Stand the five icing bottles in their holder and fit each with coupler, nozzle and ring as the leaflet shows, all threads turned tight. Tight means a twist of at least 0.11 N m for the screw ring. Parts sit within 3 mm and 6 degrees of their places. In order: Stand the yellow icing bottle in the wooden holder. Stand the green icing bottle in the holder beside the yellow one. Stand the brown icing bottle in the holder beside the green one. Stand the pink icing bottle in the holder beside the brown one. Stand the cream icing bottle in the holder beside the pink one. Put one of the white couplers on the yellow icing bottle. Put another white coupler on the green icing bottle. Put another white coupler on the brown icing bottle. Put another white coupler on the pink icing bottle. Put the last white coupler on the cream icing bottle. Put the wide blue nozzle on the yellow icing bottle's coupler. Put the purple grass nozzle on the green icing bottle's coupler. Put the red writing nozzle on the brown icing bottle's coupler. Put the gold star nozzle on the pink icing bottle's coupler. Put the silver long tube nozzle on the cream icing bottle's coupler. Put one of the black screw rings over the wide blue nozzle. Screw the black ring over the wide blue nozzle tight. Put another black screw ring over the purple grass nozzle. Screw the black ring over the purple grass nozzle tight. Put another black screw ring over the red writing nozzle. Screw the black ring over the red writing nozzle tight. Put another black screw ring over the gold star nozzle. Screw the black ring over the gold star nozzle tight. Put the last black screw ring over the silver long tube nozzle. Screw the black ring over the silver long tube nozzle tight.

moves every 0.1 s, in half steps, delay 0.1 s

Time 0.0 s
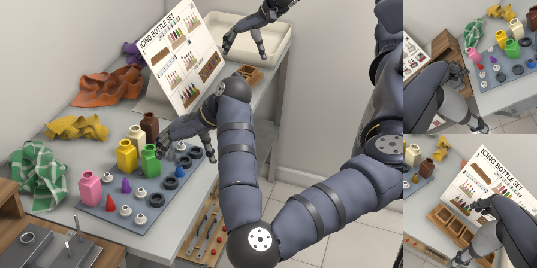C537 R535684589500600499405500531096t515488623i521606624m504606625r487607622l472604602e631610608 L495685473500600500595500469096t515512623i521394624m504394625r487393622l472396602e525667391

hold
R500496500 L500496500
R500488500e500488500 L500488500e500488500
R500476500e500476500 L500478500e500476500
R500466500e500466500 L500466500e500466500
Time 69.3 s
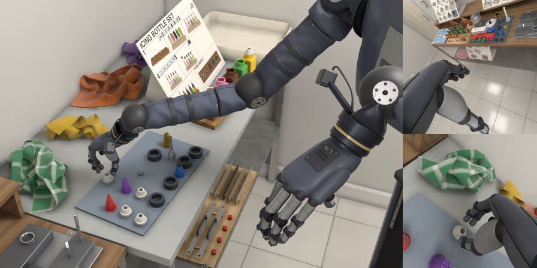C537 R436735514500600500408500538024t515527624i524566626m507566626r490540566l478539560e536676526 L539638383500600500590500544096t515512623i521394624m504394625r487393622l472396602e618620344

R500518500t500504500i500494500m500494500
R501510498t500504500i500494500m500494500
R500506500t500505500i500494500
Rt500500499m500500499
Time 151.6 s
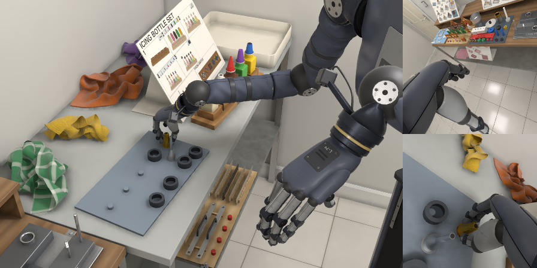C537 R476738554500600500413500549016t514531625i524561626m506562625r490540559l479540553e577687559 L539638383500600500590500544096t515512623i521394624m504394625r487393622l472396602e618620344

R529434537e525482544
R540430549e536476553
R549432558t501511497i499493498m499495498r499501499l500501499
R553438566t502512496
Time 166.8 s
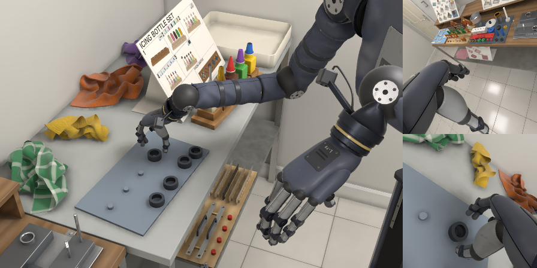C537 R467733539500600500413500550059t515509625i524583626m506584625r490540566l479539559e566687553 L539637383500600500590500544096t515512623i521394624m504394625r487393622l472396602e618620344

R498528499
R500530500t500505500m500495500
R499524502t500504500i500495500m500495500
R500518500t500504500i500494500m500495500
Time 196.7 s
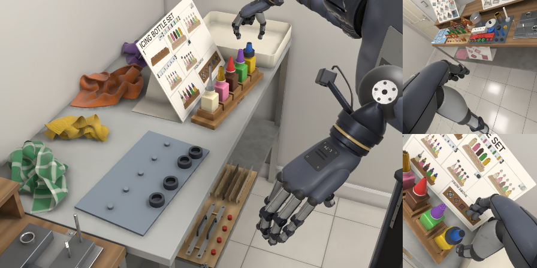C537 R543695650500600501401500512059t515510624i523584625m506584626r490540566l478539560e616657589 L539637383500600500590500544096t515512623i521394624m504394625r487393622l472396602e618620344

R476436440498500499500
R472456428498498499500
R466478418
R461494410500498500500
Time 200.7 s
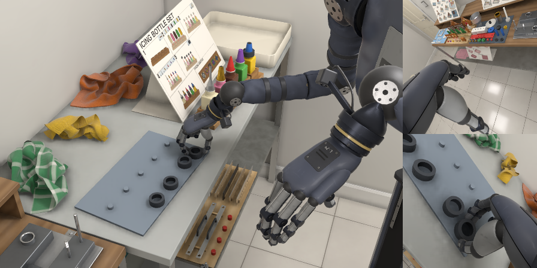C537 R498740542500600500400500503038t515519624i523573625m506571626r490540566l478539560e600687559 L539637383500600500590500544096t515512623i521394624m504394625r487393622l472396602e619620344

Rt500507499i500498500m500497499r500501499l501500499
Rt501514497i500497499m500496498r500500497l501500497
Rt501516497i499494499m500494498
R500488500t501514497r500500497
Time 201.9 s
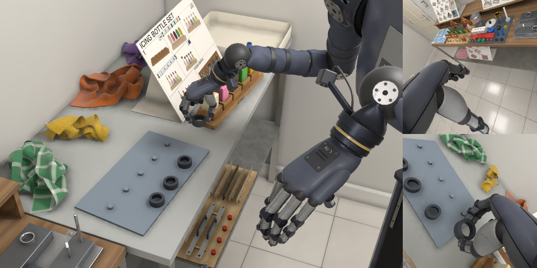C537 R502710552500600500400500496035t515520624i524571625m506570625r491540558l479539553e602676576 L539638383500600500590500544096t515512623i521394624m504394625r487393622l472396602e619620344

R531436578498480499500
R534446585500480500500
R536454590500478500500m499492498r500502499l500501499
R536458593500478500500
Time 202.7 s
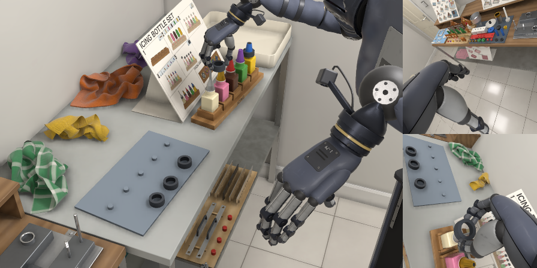C537 R516688590499600500407499464035t515521624i524571625m506570625r490542556l478541551e613660589 L539638383500600500590500544096t515512623i521394624m504394625r487393622l472396602e618620344

R536458593501478498500e483484516
R536460593501478498500e475488517
R536464593500480500500
R535472592500480500500
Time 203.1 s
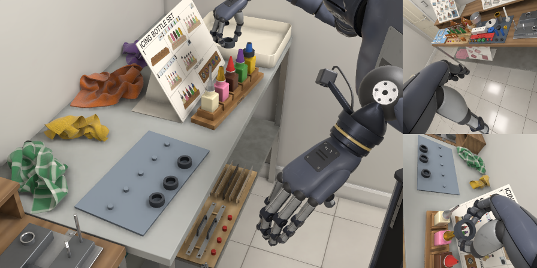C537 R525679610499600500414499449035t515521624i524571625m506570625r490542556l478541551e609656593 L539638383500600500590500544096t515512623i521394624m504394625r487393622l472396602e618620344

R535486592501482498500
R533508584501486498500
R528532572501488498500
R521558553501492498500
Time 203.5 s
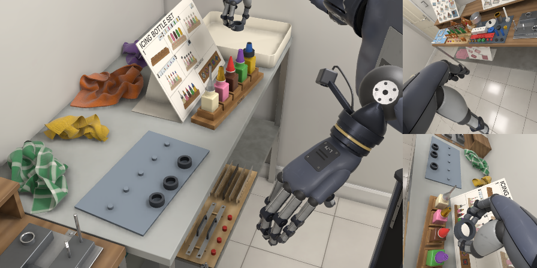C537 R532678629499600499421499439035t515521624i524571625m506570625r490542556l478541551e605649598 L539637383500600500590500544096t515512623i521394624m504394625r487393622l472396602e618620344

R515580537
R508582521
R504568509
R502542504
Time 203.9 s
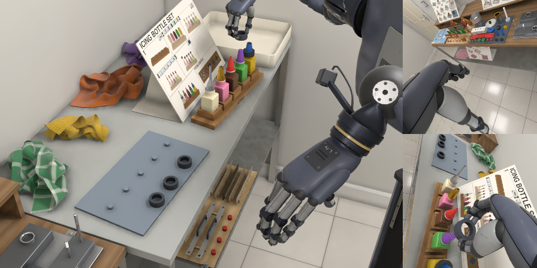C537 R535694637500600499423500437035t515521624i524571625m506570625r490542556l478541551e602652597 L539637383500600500590500544096t515512623i521394624m504394625r487393622l472396602e618620344

R502518501
hold
hold
hold
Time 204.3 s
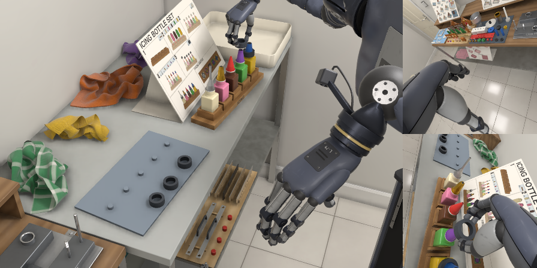C537 R535698637500600500422500437035t515521624i524571625m506570625r490542556l478541551e602653596 L539638383500600500590500544096t515512623i521394624m504394625r487393622l472396602e618620344

hold
hold
hold
R500498500
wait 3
R500522500500484500500
R500546500500468500500
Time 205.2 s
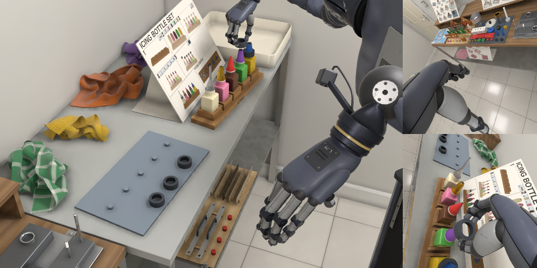C537 R535699637500600500425500433035t515521624i524571625m506570625r490542556l478541551e600653597 L539637383500600500590500544096t515512623i521394624m504394625r487393622l472396602e618620344

R500556500500462500500
R500554500500462500500
R500546500500464500500
R502534501502466501500
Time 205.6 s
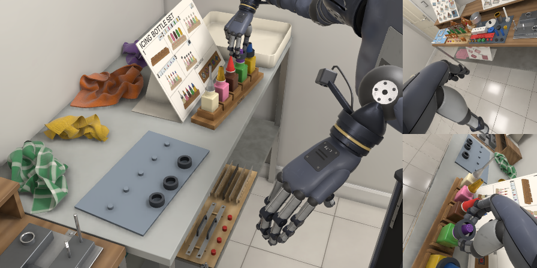C537 R535711637500600499447500415035t515521624i524571625m506570625r490542556l478541551e590652598 L539637383500600500590500544096t515512623i521394624m504394625r487393622l472396602e618620344

R502520501502474501500
R502512501500486500500
R500506500500494500500
hold
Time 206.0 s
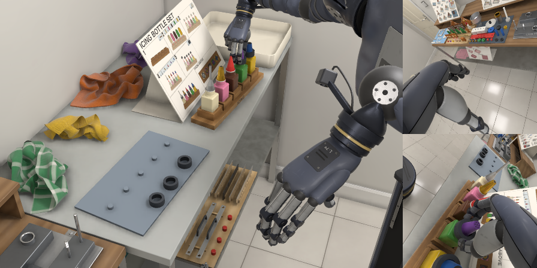C537 R535714637499600500459500409035t515521624i524571625m506570625r490542556l478541551e585650599 L539638383500600500590500544096t515512623i521394624m504394625r487393622l472396602e618620344

hold
R501502498500546500500
R501502498500590500500
R506502499500608500500
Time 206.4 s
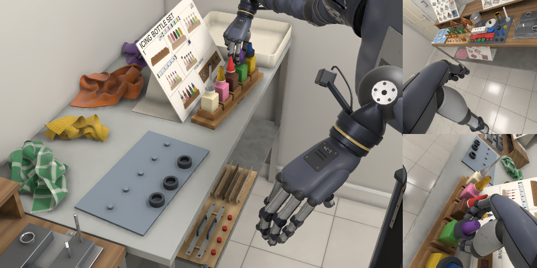C537 R535714637500600500432500427035t515520624i524571625m506570625r490542556l478541551e595656596 L539638383500600500590500544096t515512623i521394624m504394625r487393622l472396602e618620344

R504502500500610500500
R502502501500610500500
R500502500500610500500
R502500501499608502500
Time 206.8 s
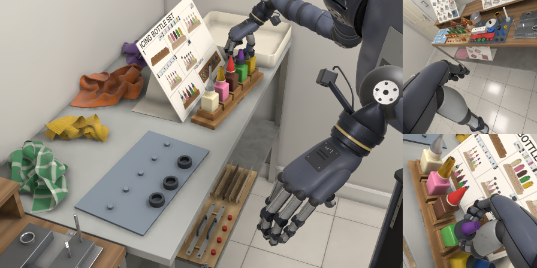C537 R535714637501600500400501498035t514521624i524571625m506570625r490542556l478541551e612667583 L539638383500600500590500544096t515512623i521394624m504394625r487393622l472396602e618620344

R502500501501606503500
R502502501502606501500
R500500500500608500500e471560437
R500500500500608500500
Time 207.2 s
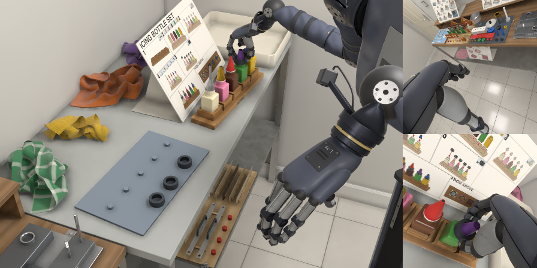C537 R535714637500600499428500570035t515521624i524571625m506570625r490542556l478541551e614677571 L539637383500600500590500544096t515512623i521394624m504394625r487393622l472396602e618620344

R500500500500610500500
R502500501501610498500
R502500501501610498500
R503500499501610498500i498493499m500493498r500501500l500501500
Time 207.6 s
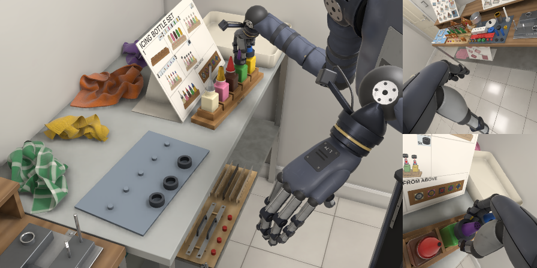C537 R536714638499600500501500600035t515520624i524571625m506570625r490542556l478541551e594687561 L539638383500600500590500544096t515512623i521394624m504394625r487393622l472396602e618620344

R501500498501604498500
R500498500501568498500
R500498500500528500500
hold
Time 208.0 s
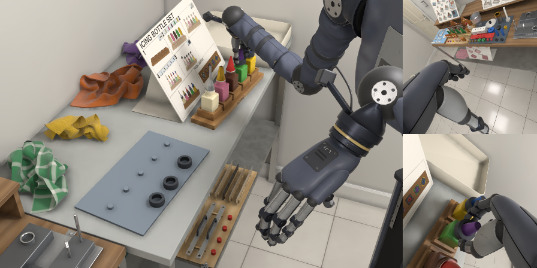C537 R535714637499600500550500587035t515521624i523571625m506570626r490543556l478542551e578687559 L539638383500600500590500544096t515512623i521394624m504394625r487393622l472396602e618620344

hold
hold
hold
R500498500t501508499i499496499m500496499
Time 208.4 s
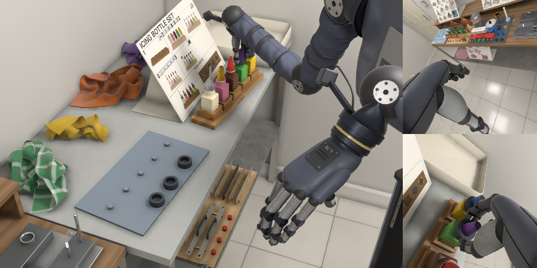C537 R536714637499600500550500587035t515521624i523571625m506570626r490543556l478542551e578687559 L539638383500600500590500544096t515512623i521394624m504394625r487393622l472396602e618620344

R500496500t500501500i500499500m500499500
R501494498t500499500i500501500m500501500
R501494498500492500500t500498500i500503500m500503500
R501496498500454500500t500497500i500504500m500504500e552502504
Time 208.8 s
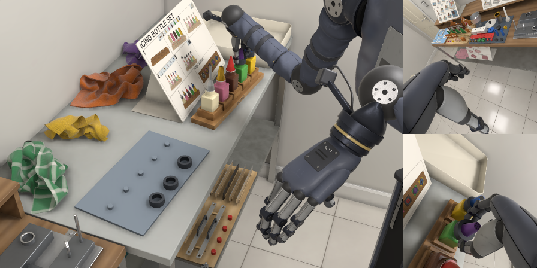C537 R536713637499600500548500588039t515518624i523573626m506572626r490543556l478542551e579687559 L539637383500600500590500544096t515512623i521394624m504394625r487393622l472396602e618620344

R501498498500414500500t500496500i500505500m500507500r500499502l500499501
R504498498500396500500t500497500r500497503l500498504
R504498500500392500500t500499500r500498506l501498506e612480525
R502500501500392500500m500500499r500499504l501499503
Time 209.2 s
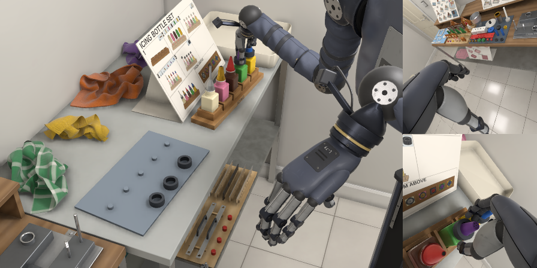C537 R536713637500600500479500598048t515515624i523578626m506578626r490540559l478540554e600686562 L539638382500600500590500544096t515512623i521394624m504394625r487393622l472396602e618620344

R499500502499392502500r500500503l500500502
R499500502499390502500r500500502l500500502
R499498502499392502500
R502498501499394502500r500500502e524436564
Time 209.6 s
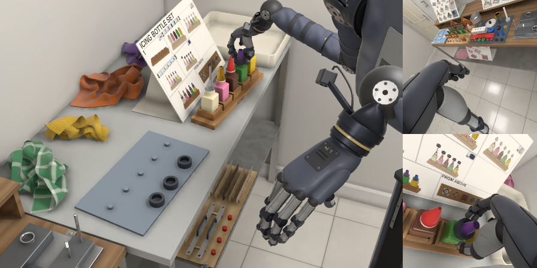C537 R536713637501600500415501553047t515515624i523578626m506577625r490540563l478540557e616673575 L539637383500600500590500544096t515512623i521394624m504394625r487393622l472396602e618620344

R501500503499396502500r500500502l500500502
R497500501499394502500r500500502
R497502501499392502500r500500502
R497502501499392502500l501499501
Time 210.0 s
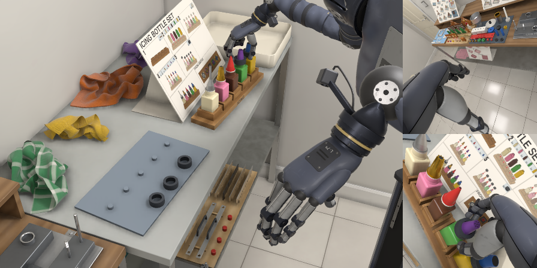C537 R536713637501600500403501477048t515515624i523578626m506577625r490540565l478540559e611662588 L539637383500600500590500544096t515512623i521394624m504394625r487393622l472396602e618620344

R497502501499392502500
R497502498499392502500
R497502498500398500500
R498500499500432500500
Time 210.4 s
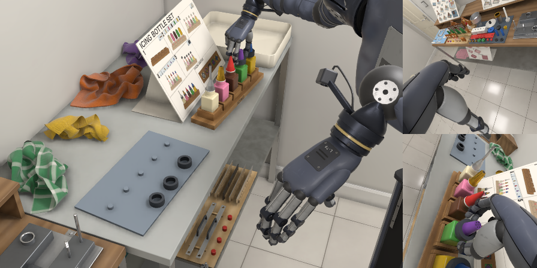C537 R535714637500600500448500414048t515515624i523578626m506577625r490540566l479539560e589651599 L539637383500600500590500544096t515512623i521394624m504394625r487393622l472396602e619620344

hold
hold
hold
hold
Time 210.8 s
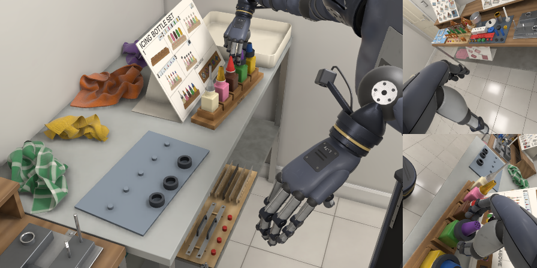C537 R535714637500600500458500409048t515515624i523578626m506577625r490540566l479539560e585649599 L539637383500600500590500544096t515512623i521394624m504394625r487393622l472396602e618620344

hold
hold
hold
hold
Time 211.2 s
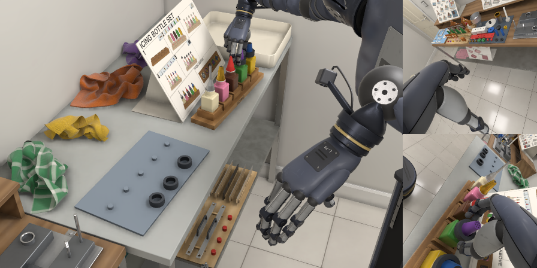C537 R535714637500600500458500409048t515515624i523578626m506577625r490540566l479539560e585649599 L539638383500600500590500544096t515512623i521394624m504394625r487393622l472396602e618620344

hold
Rt500505500i500495500m500496500
hold
Rt500505500i500495500m500496500
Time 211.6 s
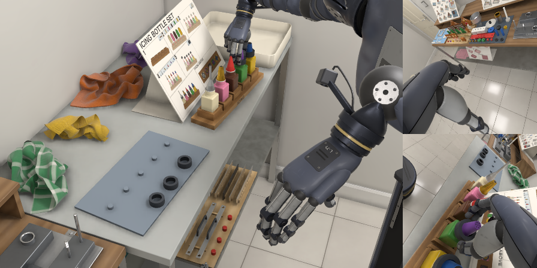C537 R535714637500600500458500409041t515518625i523574626m506575625r490540566l479539560e585649599 L539637383500600500590500544096t515512623i521394624m504394625r487393622l472396602e618620344

Rt500505500i500494500m500496500
Rt500499500i500494500m500496500
Rt500499500i500499500m500496501
Rt500504499i500498499m500499500
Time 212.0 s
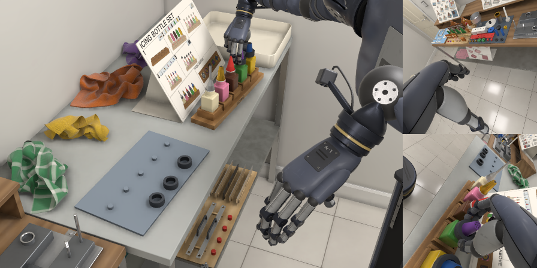C537 R535714637500600500458500409038t515518625i524571626m506571625r490540566l479539560e585649599 L539638383500600500590500544096t515512623i521394624m504394625r487393622l472396602e618620344

Rt501512498i500496499m500499499r500500498l500500498
Rt501516497i499493498m500497498r500500497
Rt501512498i499494499l501500497
R500500500500520500500r500500497l501501497
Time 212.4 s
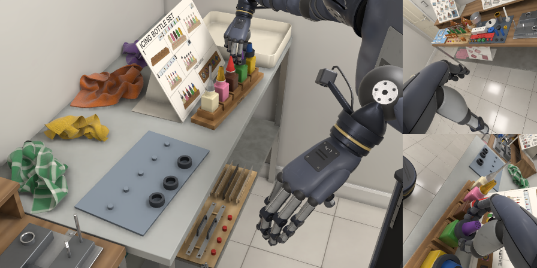C537 R535714637500600500458500409036t515521624i524571625m506571625r490540563l479539558e585649599 L539637383500600500590500544096t515512623i521394624m504394625r487393622l472396602e618620344

R498502499500562500500i499493499r500500497
R501502498500594500500t501512498m500495499l500500498
R503500499502606501500t501513498i499492499r500500497l500500498
R501500503502608501500t502515497i499492498m500494498l500500498
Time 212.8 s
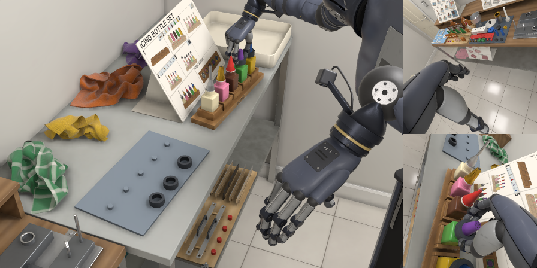C537 R535714637500600500414500448036t514521624i524571626m506571625r490540560l479540555e603658593 L539637383500600500590500544096t515512623i521394624m504394625r487393622l472396602e618620344

R501502503500610500500r500500497l500501498
R499502502500610500500i499491498l500501498
R500502500502606501500r499501498l500501498e544542440
R502502501501602503500
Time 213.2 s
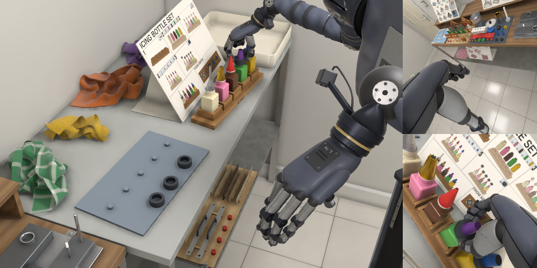C537 R535714637501600500403501526035t515521624i524571625m506571625r490540558l479541552e617667580 L539637382500600500590500544096t515512623i521394624m504394625r487393622l472396602e618620344

R502502501499602502500e492556441
R502502501500604500500r500501499l500501499
R501502503501606498500
R502502501501608498500
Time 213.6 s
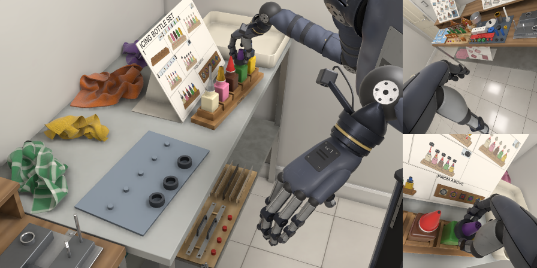C537 R535714637499600500449500586035t515521624i524571626m506571625r490542556l478542551e611680568 L539638383500600500590500544096t515512623i521394624m504394625r487393622l472396602e618620344

R502502501498610499500r500502499
R502502501498610499500
R502502501499610497500
R503502499499596497500
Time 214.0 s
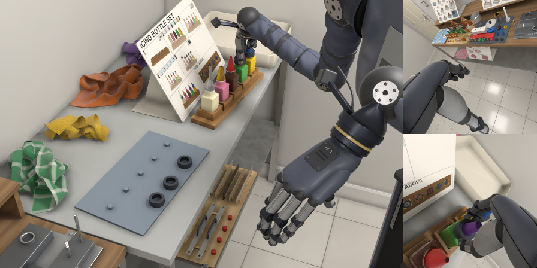C537 R536714638499600500527500596035t515521624i524571626m506571625r490543556l478542551e588687561 L539638383500600500590500544096t515512623i521394624m504394625r487393622l472396602e618620344

R501500498499554497500
R502500501499518497500
hold
R503500499
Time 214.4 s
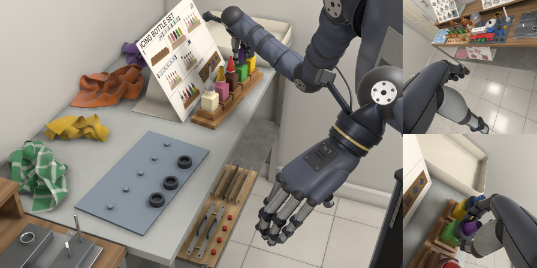C537 R536714637500600500550500587035t515521624i524571626m506571625r490543556l478542551e580686561 L539638383500600500590500544096t515512623i521394624m504394625r487393622l472396602e619620344

hold
Rt501509499i499495499m500496499
R500498500t500501500i500499500m500499500
R500496500t500499500i500501500m500501500
